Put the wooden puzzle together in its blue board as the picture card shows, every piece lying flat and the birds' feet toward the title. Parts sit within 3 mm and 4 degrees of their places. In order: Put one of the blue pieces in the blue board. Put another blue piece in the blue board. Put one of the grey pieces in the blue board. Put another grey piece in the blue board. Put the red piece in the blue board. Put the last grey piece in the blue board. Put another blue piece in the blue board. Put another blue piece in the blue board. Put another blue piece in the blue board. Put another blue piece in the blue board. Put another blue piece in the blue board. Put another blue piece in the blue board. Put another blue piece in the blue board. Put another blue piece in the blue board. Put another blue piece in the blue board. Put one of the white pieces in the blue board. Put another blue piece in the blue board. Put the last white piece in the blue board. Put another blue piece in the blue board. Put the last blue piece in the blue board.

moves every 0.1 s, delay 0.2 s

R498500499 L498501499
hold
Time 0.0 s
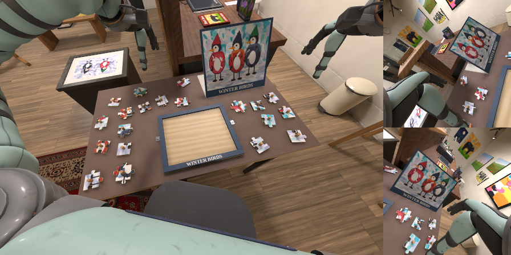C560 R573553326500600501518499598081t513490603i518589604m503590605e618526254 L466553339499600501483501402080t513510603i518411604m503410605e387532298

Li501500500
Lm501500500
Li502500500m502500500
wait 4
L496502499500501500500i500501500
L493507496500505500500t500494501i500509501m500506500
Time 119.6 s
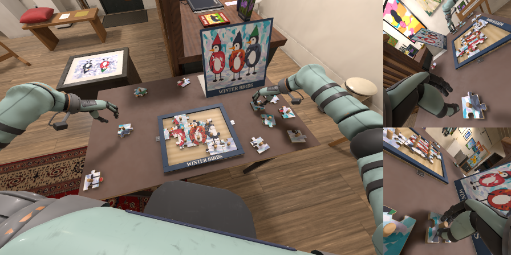C560 R577626353500600500409500542014t513527605i520552606m505553605e600572274 L411604320500600500423500436026t513480605i520442606m505441606e360566240

Rt500501500i500499500m500494500
Rt500504499i500497499m500499499
Rt501509497i499496498m500498498
Rt501510497i499495498
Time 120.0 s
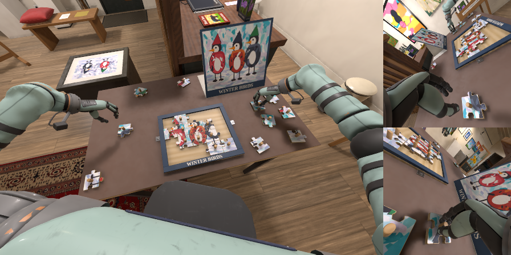C560 R577626353500600500409500542006t512529606i520548606m505548606e600572274 L411604320500600500423500436026t513480605i520442606m505441606e360566241

Rm500497498
hold
hold
R499499499
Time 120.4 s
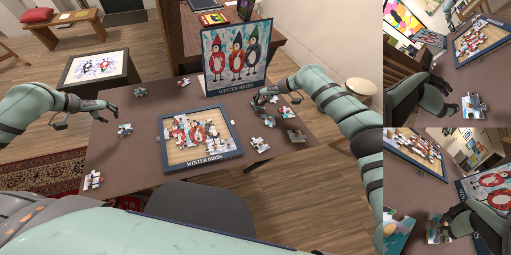C560 R577626353500600500409500542005t513531605i520547606m505549605e599572274 L411604320500600500423500436026t513480605i520442606m505441606e360566240

R499497499
R498492499t501509497
R497486498m500496499
R490479496500504500500
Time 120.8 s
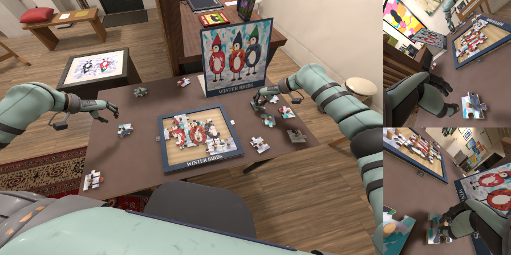C560 R577626353500600500409500542005t512531605i520547606m505549605e600572274 L411604320500600500423500436026t513480605i520442606m505441606e360566240

R479475495500510500500i499495498m499495498
R466479492500518499500t501509497
R453487489500524500500t502510496i498494498
R445494487500528500500
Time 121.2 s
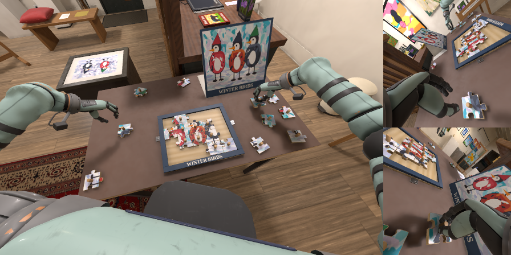C560 R572617352501600500413500549004t513531605i520547606m505549606e603568272 L411604320500600500423500436026t513480605i520442606m505441606e360566240

R441498486499530501500
R438500486499531501500
R438501487500531501500
R439501487501531501500
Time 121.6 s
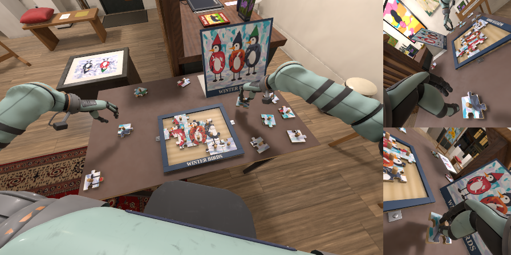C560 R550614347501600500440501580004t513532604i520547606m505549605e605564272 L411604321500600500423500436026t513480605i520442606m505441606e360566241

R440500487500532501500
R440499487500532501500
R440500487500531500500
R445501488500529500500
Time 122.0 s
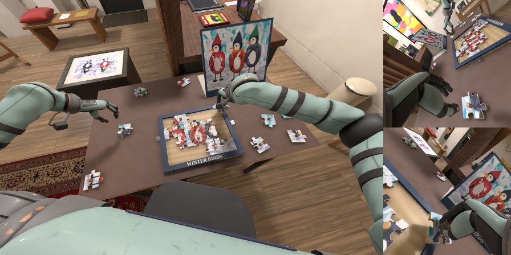C560 R524614341501600499483501599004t513532604i520547606m505549605e589568283 L411604320500600500423500436026t513480605i520442606m505441606e360566241

R451501490501526500500t501509498
R464503492501519500500
R477507494500512500500 L499500499
R488515497500506501500
